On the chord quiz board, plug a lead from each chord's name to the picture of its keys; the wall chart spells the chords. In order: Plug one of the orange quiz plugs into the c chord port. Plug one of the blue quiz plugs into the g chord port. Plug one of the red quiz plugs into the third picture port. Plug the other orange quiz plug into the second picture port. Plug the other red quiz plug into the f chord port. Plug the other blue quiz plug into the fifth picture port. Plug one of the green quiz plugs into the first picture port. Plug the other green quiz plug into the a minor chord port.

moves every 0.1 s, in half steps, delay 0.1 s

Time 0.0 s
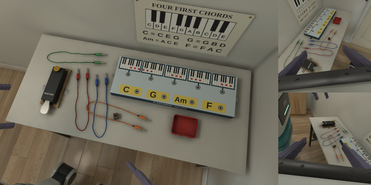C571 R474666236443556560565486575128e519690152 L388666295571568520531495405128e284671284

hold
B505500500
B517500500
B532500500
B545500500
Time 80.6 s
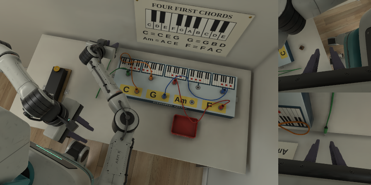C571 R459732393522572565405500532036e480683283 L445696275524595483458494409036e375650336

R503566499493498503500
R501566498
R501548498
R500528500
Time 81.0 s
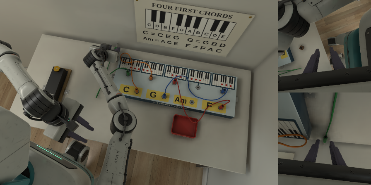C571 R459745393520574564405500531036e478689283 L445696275524595483459494409036e375650336

R500516500
hold
R500504500
R500504500500500500464
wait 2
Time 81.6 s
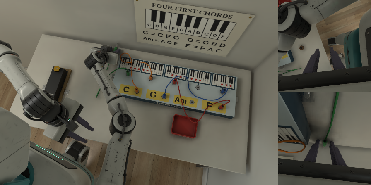C571 R460746393521574564405500531036e477690282 L445696275524595483459494409036e375650336

hold
hold
hold
hold
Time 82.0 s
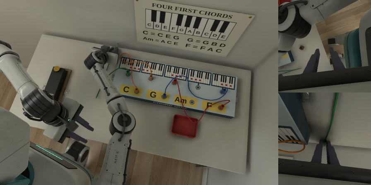C571 R459746393521574564405500531013e477690282 L445696275524595483459494409036e375650336

hold
R501468491
R501432481e542468499
R503402471499502502500
R509390462498506506500
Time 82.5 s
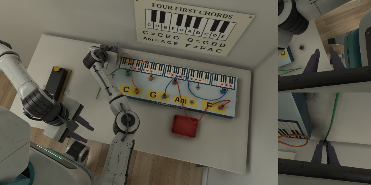C571 R459736390521574564405500531013e485684282 L445696275524595483459494409036e375650336

R520388456496516517500
R534394450495526528500
R547408445493538539500
R559424441492546548500e555476477
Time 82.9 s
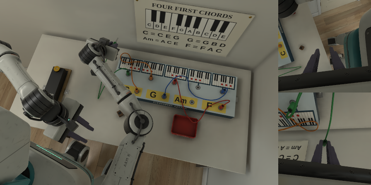C571 R465713380517579559412486545013e496677279 L445696275525595483459494409036e375650336

R569436438492546550500e561484471
R578446435492546550500e564496463
R585458432492548550500e566504456
R592468429492548550500
